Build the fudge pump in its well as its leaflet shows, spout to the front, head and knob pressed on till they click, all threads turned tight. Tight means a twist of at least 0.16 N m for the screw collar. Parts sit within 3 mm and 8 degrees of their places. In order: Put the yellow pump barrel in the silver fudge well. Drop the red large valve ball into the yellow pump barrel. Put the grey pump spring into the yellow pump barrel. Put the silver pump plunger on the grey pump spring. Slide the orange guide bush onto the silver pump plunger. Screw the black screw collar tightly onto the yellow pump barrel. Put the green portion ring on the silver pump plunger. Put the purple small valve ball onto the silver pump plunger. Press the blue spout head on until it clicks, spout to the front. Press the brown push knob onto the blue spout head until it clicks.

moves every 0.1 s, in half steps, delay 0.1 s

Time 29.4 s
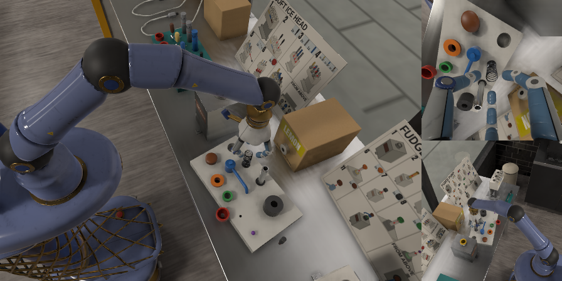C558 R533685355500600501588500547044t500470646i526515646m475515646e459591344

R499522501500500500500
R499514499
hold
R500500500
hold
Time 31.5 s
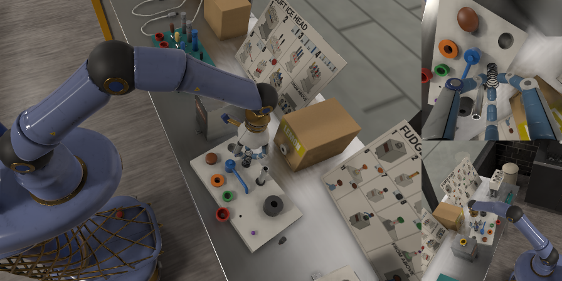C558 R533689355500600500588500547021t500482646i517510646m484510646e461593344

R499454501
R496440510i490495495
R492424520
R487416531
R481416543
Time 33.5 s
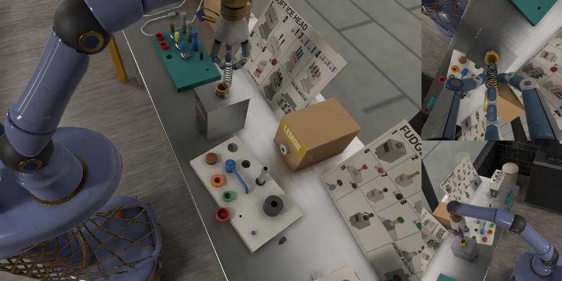C558 R517639399500600500587500549021t500483646i517510646m484510646e446583360

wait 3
R499500501
R494502503
R493504504
R492506506
R493506504501498501500
R492506503
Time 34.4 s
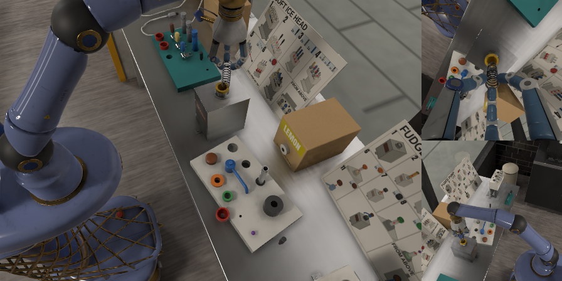C558 R515640400500600500587500549021t500483646i517510646m484510646e445582360

R492506503500500503500
R493508504
R497510503
R499510499
R499508499
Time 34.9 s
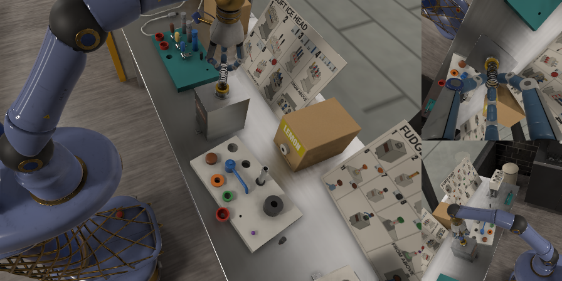C558 R513642401498600500587502549021t500483646i517510646m484510646e444582360

R500506500
R500504500
hold
hold
R500508500
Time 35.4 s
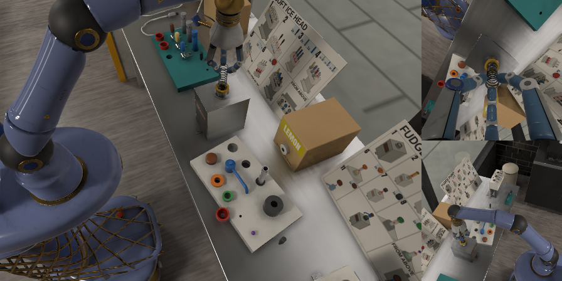C558 R513644401498600500587502549021t500483646i517510646m484510646e444582360

R500520500
R500530500
R500536500
R499540499
R499540499
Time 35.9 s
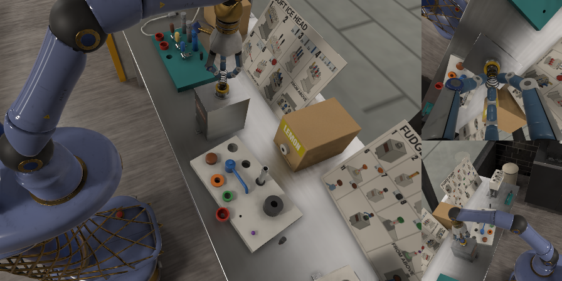C558 R513650401498600500587502549021t500483646i517510646m484510646e444582360

R500534500500502500500
R500530500
R500522500
R499514499
hold
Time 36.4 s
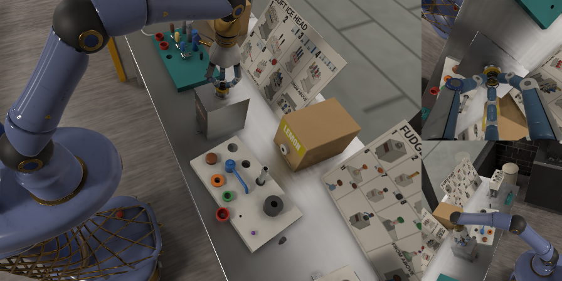C558 R513659401498600500587502549021t500483646i517510646m484510646e445583361

R500500500
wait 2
Rt500504498i495497498m505497498
R500500500500498500500t500500501i499500500m501500500
Rt500499500i501500500m499500500
R500498500500498500500t500498500i501501500m498501500
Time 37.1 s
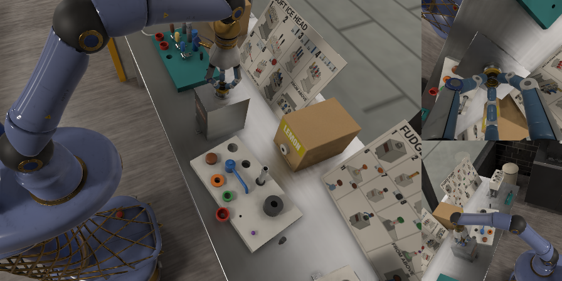C558 R513660401498600500587502549022t500482646i517510646m483510646e445583361

Rt500498499i502501499
R500500500500498500500t500497500i502501500m498501500
Rt500494500i505503500m495503500
R501498499500498500500t500494500
R500488497500502500500
